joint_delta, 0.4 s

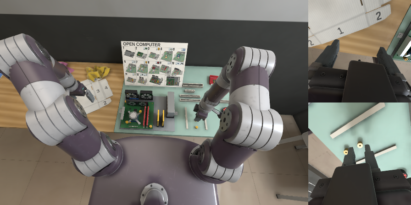R joints 12 21 48 105 4 6 -87, 334 -244 53, -1 1 -100, 95 -32 -1, 26. L joints 38 23 30 94 0 32 -38, 369 424 152, 1 0 -100, 0 -100 0, 94. Torso joints 805. Base. Camera 8 3 807, 48 3 -88, 5 -100 0

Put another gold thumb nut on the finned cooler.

R503514504491463490524500 L500500500500499500501500 B500500500
